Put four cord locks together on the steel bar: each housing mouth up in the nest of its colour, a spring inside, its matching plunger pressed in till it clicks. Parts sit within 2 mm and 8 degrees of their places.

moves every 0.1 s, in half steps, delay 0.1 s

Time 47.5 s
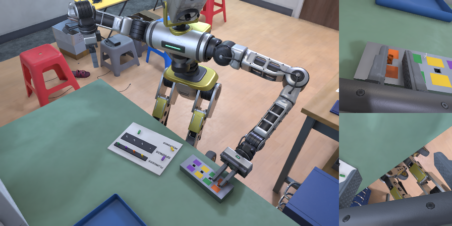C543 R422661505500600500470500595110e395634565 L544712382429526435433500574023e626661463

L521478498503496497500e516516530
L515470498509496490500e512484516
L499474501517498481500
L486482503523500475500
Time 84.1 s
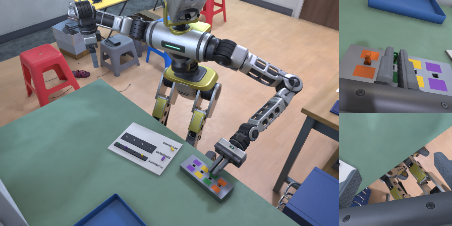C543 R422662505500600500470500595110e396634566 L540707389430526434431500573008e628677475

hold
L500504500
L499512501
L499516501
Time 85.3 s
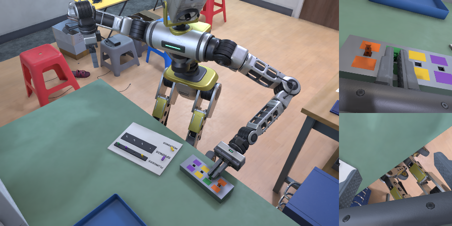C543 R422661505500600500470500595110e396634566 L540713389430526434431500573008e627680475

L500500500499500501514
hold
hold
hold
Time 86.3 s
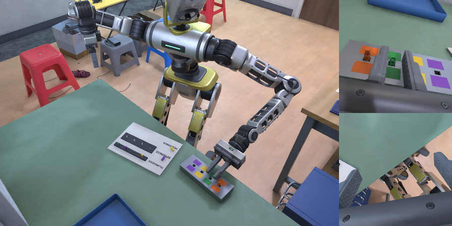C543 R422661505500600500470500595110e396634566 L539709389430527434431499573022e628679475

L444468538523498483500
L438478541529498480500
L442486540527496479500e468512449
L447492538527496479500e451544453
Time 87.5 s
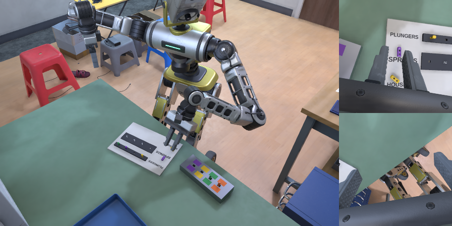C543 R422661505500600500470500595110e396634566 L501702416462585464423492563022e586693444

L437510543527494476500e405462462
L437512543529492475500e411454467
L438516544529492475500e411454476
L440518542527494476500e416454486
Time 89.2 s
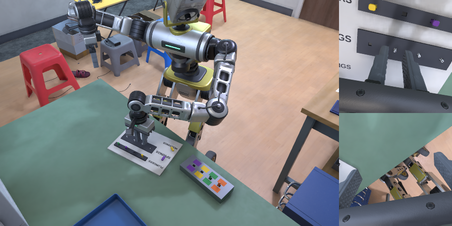C543 R422661505500600500470500595110e396634566 L474717434500600500415500552022e545675435

L501514501
hold
hold
L500500500500500500484
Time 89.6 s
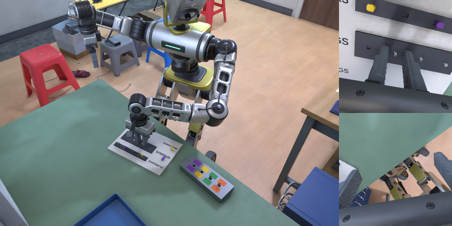C543 R422661505500600500470500595110e396634566 L475719434500600500415500552022e546677435

hold
hold
hold
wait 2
L500488500
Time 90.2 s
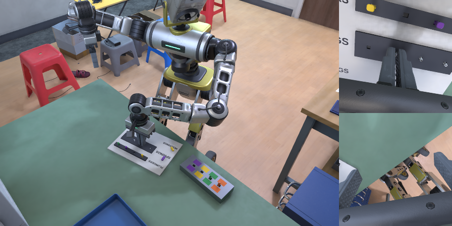C543 R422661505500600500470500595110e396634566 L475719434500600500415500552004e546677435

L501474499e502474491
L514454491499502501500e518458484
L531444477496504504500e537452480
L553446462493506507500e566452479
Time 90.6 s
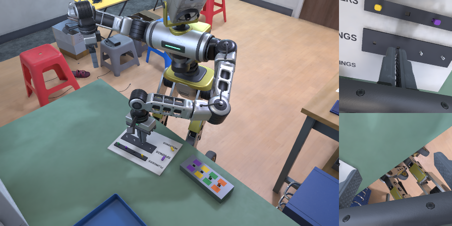C543 R422662505500600500470500595110e396634566 L477712433499600499415500553004e547672433

L571458451492508509500
L582470445492510509500
L584478444492510509500
L585484442490510508500
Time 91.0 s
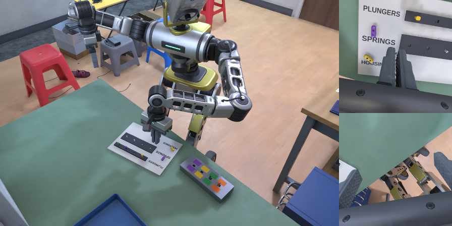C543 R422661505500600500470500595110e396634566 L492704422492599493419498558004e564665430

L585488442490510508500
L585494442490508508500
L585498442490508508500
L585502442489510506500
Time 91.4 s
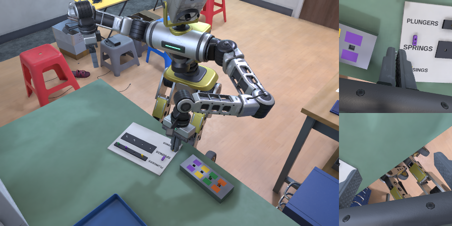C543 R422661505500600500470500595110e396634566 L510702410486598487423497564004e584664432

L586504441488510508500
L585508442488510508500
L584514444489508506500
L575522450492508506500
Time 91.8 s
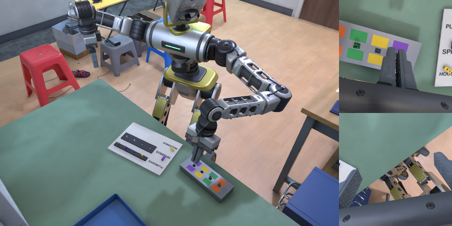C543 R422661505500600500470500595110e396634566 L528703397479596480428499570004e601663440

L564526456492506506500
L543526471494504503500
L521522486
L507514495
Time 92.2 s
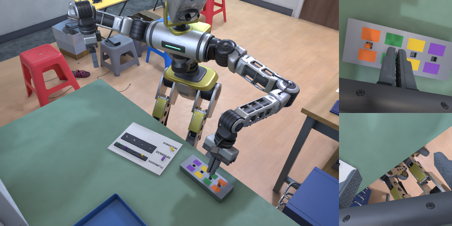C543 R423661505500600500470500595110e396634566 L540708390475594477431500573004e610662446

hold
L500502500
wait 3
L499504501
L499508501
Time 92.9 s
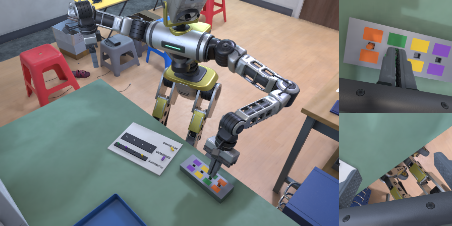C543 R422661505500600500470500595110e396634566 L540710389475594477431500572004e611663446

L499508501
L500504500
L501502501
L501502501
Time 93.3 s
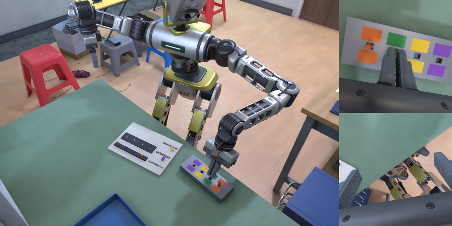C543 R422661505500600500470500595110e396634566 L540711389475594477431500572004e611663446

L501502501508500491500
L500502500517500481500
L497502497522502476500
L497502497523500475500
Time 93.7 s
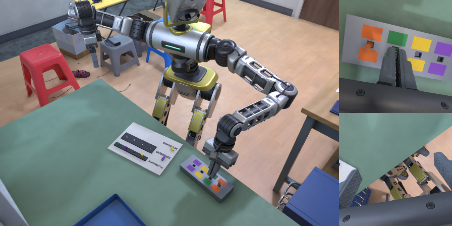C543 R423661505500600500470500595110e396634566 L540712390482597483431500572004e607664444

L499502499523500478500
L499504499520500481500
L500502500511500488500
L500500500
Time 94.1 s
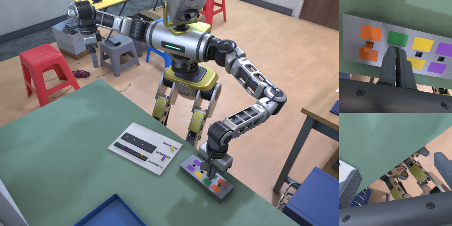C543 R422661505500600500470500595110e396634566 L540712389498600499431499573004e595665437

hold
hold
L500500500500500500518
hold
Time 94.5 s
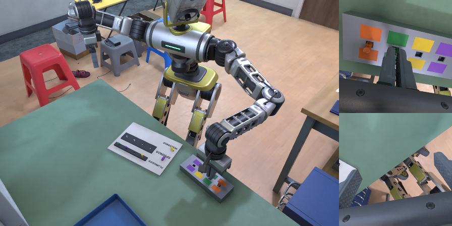C543 R422661505500600500470500595110e396634566 L540712389500600500431500573004e594665436

hold
hold
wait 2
L500488500
L493476502
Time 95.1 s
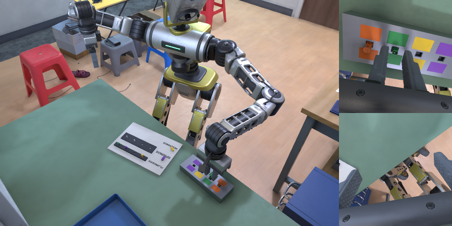C543 R422661505500600500470500595110e396634566 L540712389500600500431500573022e594664436

L468468514500498500500
L441466530500496500500
L418470539500494500500
L407480545500492500500
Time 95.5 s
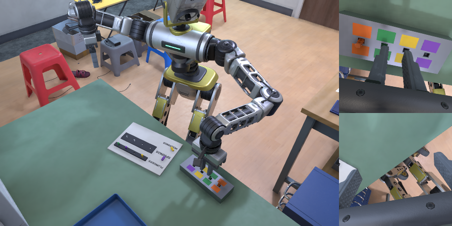C543 R422661505500600500470500595110e396634566 L534706392500600500430500572022e591663435

L403486547500492500500
L403490547500492500500
L403494547500490500500
L402496546500490500500
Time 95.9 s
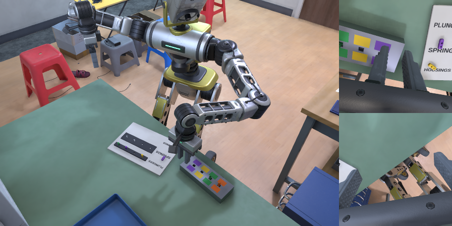C543 R422661505500600500470500595110e396634566 L513702402500600500426500568022e578663431

L402498546500492500500e426482492
L403500547500492500500e420476495
L403502547500492500500
L403506547501492501500
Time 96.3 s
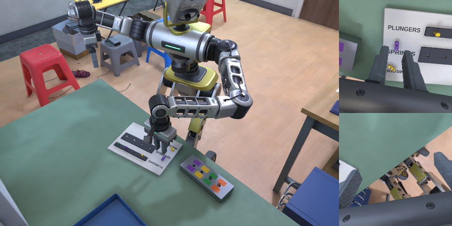C543 R422661505500600500470500595110e396634566 L493702412500600500422500562022e561661429

L403508547501492501500
L403510547500492500500
L403514547500492500500
L406518544500490500500
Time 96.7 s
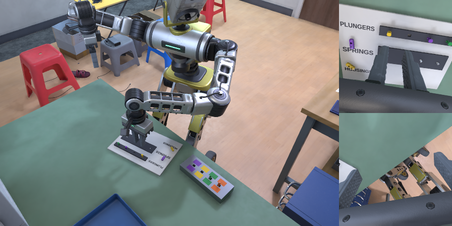C543 R422661505500600500470500595110e396634566 L472704423500600500418500558022e542661432

L414524541499492501500
L427530536499494501500
L452532524
L475526510
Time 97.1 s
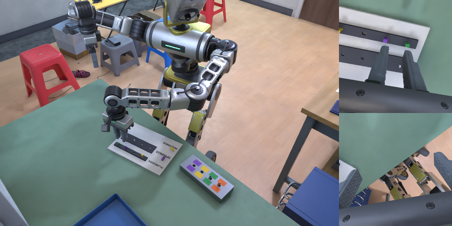C543 R422661505500600500470500595110e396634566 L454709432500600500415500553022e524661440

L492514503
hold
L500500500
hold
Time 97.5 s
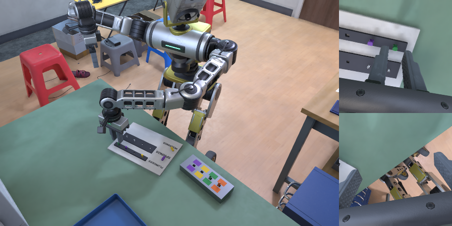C543 R422661505500600500470500595110e396634566 L450712433500600500415500552022e521663443

L500502500
L500512500
L503522500
L501524499
L500520500
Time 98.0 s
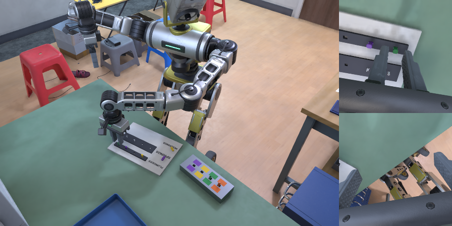C543 R422661505500600500470500595110e396634566 L451715433500600500415500552022e522664443

L500512500
hold
hold
L500500500500500500478
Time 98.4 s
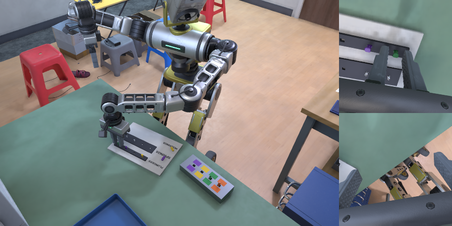C543 R422661505500600500470500595110e396634566 L450717433500600500415500552022e522665443

hold
hold
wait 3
L500486500
L503470500
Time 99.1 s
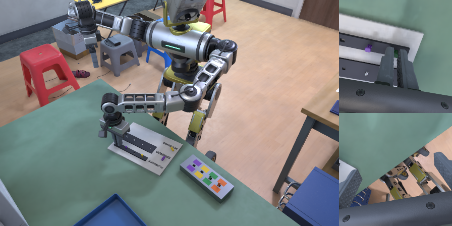C543 R422661505500600500470500595110e396634566 L450717433500600500415500552008e522665443

L521454489497502500500
L544446478496502499500
L571450467493504499500
L589462459492508500500
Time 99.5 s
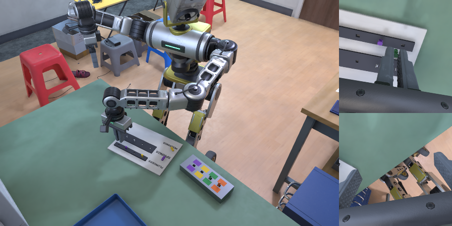C543 R422661505500600500470500595110e396634566 L455709431500600498415501553008e526661439

L597472453489510501500
L597478453489508498500
L598486454489508498500
L600490453489508498500
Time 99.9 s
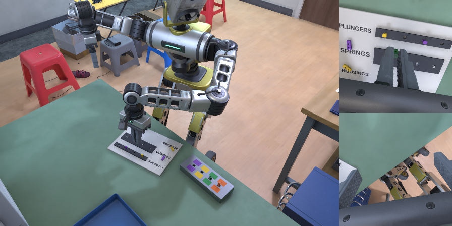C543 R422661505500600500470500595110e396634566 L475702421500599490419505558008e546659431

L600494453489508498500
L600496453489508498500
L600498453489508498500
L600500453489508498500
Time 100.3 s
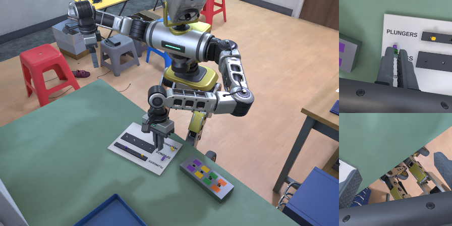C543 R422661505500600500470500595110e396634566 L496700411500598481422512562008e567658429

L598504451489508498500
L598506451490508496500
L600508453488508495500
L598512454487508496500
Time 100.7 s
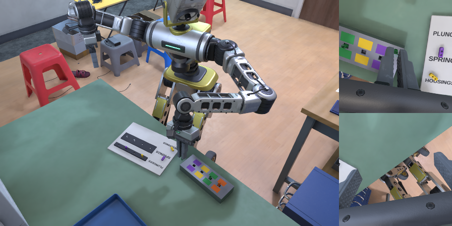C543 R422661505500600500470500595110e396634566 L517701401500596473427518565008e587658433

L590520458489508498500
L578526462491506498500
L553526475496504499500
L528524487
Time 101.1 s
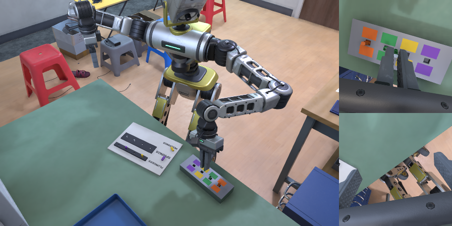C543 R423661505500600500470500595110e396634566 L536705391500594465431525568008e602659440

L510514495
hold
hold
hold
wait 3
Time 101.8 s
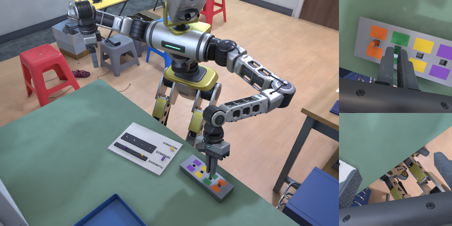C543 R422661505500600500470500595110e396634566 L540708390500594465431525568008e604659441

hold
L499504499499500499500
L499508499
L500508500
L501504501
L500504503
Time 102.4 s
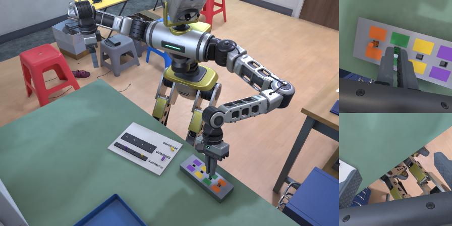C543 R422661505500600500470500595110e396634566 L540709390500593464431526568008e604660441

L500502503
L502502504
L502502504
L499502501508500500500
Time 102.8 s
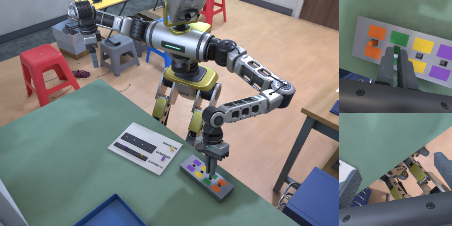C543 R422661505500600500470500595110e396634566 L540709390500593464431526568008e605660441

L499502499517500499500
L499502499524500500500
L499500499524500500500
L498500496525500499500
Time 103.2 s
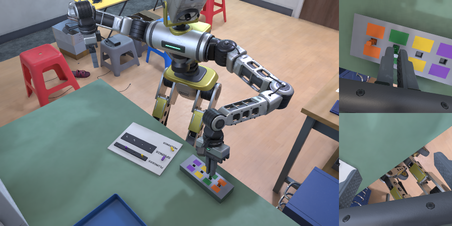C543 R422661505500600500470500595110e396634566 L540710390501597475431519570008e602660440

L498502496525500499500
L500502494523500499500
L501502496520500499500
L500500497513500501500
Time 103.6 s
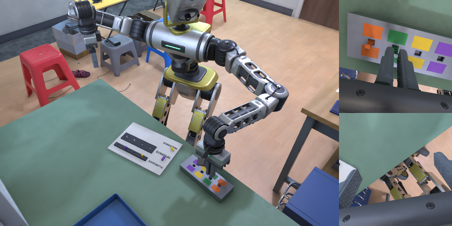C543 R422661505500600500470500595110e396634566 L540710389501600493431506573008e596660437

hold
L500500500
hold
hold
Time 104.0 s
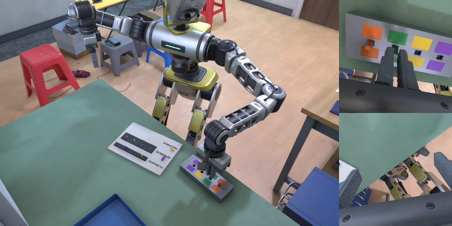C543 R422661505500600500470500595110e396634566 L540710389501600499432502573008e594660436

hold
hold
L503502500
hold
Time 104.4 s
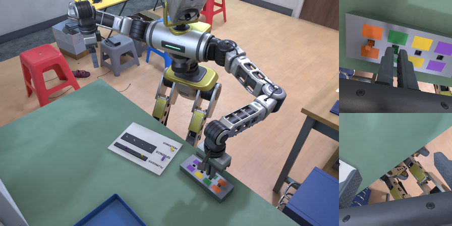C543 R422661505500600500470500595110e396634566 L540710389501600498431502573008e594660436

hold
hold
L499504499
L500506500500500500510
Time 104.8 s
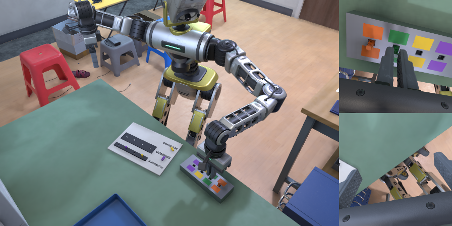C543 R422661505500600500470500595110e396634566 L540710389501600498431502573008e595660436

L500506500500500500507
L500502500
L500496500
L500492500501500501500
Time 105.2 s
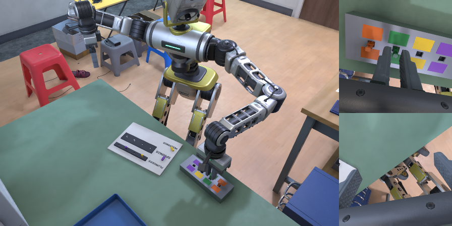C543 R422661505500600500470500595110e396634566 L540711389501600498431502573015e595661436

L500490500
L500490500503500503500
hold
hold
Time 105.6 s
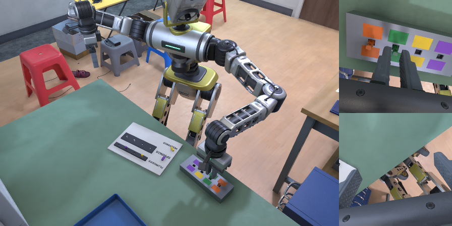C543 R422661505500600500470500595110e396634566 L540709389500600500432500573015e595660436

hold
L500500500500500500486
hold
hold
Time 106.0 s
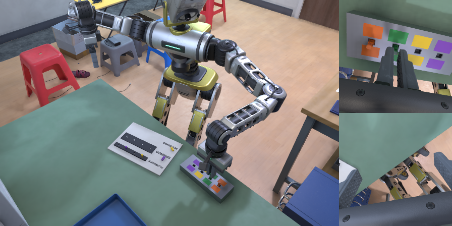C543 R422661505500600500470500595110e396634566 L540709389499600500431500573000e595660436

hold
L500504500
L500508500
L500512500
L500514500
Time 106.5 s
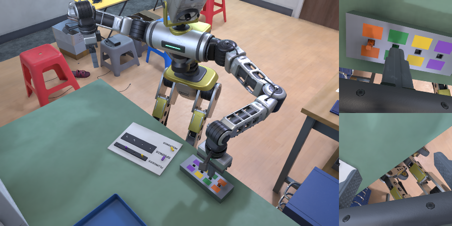C543 R422661505500600500470500595110e396634566 L540710389499600500431500573000e595660436

L500520500
L500526500
L500530500501500499500
L501534501
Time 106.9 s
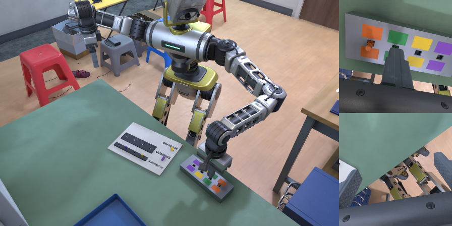C543 R422661505500600500470500595110e396634566 L540710389499600499431500573000e595660436

L501536501
hold
hold
L501522501503500497522
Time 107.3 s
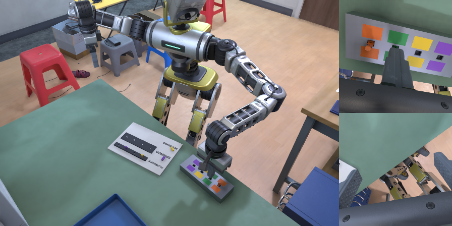C543 R422661505500600500470500595110e396634566 L540710389499600499431500573000e595661436

L501508501501502499500
L495486506501510499500
L487452515497518500500
L478454524496528499500
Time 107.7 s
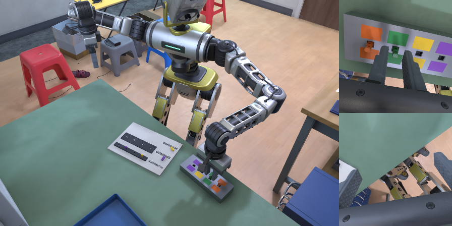C543 R422662504500600500470500595110e396634566 L540710389500600500433500575022e594660436

L477474525497534497500
L476486527497538497500
L474488528497538497500
L476490529496538496500
